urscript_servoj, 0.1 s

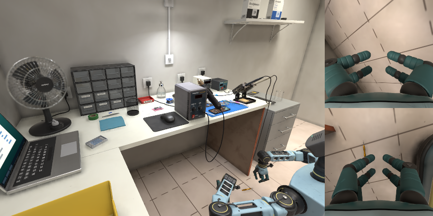R joints 55 50 -73 118 65 -96 -101, 383 -187 199, -3 -10 -99, -97 25 0, 16, tips 19 -16 131, 19 16 131, -19 16 131, -19 -16 131. L joints 91 77 -110 136 -117 55 -143, 403 204 245, 34 -23 -91, -80 44 -41, 29, tips 19 22 109, 19 -22 109, -19 -22 109, -19 22 109. Torso joints 45. Base. Camera -143 908 1214, 83 -41 -39, -45 -89 -2
servoj([0.9644, 0.8766, -1.2815, 2.0657, 1.1329, -1.6824, -1.7558]) # right
rq_move(219) # right
set_thumb([0.019, -0.016, 0.131]) # right
set_index([0.019, 0.016, 0.131]) # right
set_middle([-0.019, 0.016, 0.131]) # right
set_ring([-0.019, -0.016, 0.131]) # right
servoj([1.5891, 1.3365, -1.9242, 2.3692, -2.0426, 0.9686, -2.4932]) # left
rq_move(190) # left
set_thumb([0.019, 0.022, 0.109]) # left
set_index([0.019, -0.022, 0.109]) # left
set_middle([-0.019, -0.022, 0.109]) # left
set_ring([-0.019, 0.022, 0.109]) # left
set_torso([0.045])
set_base([0.000, 0.000, 0.0000])

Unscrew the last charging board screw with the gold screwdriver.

servoj([0.9432, 0.8055, -1.3143, 1.8276, 1.0690, -1.5761, -1.8866]) # right
set_thumb([0.019, -0.015, 0.131]) # right
servoj([1.5884, 1.3361, -1.9247, 2.3687, -2.0436, 0.9679, -2.4929]) # left
rq_move(189) # left
set_thumb([0.019, 0.023, 0.109]) # left
set_index([0.019, -0.023, 0.109]) # left
set_base([0.000, 0.000, 0.0001])
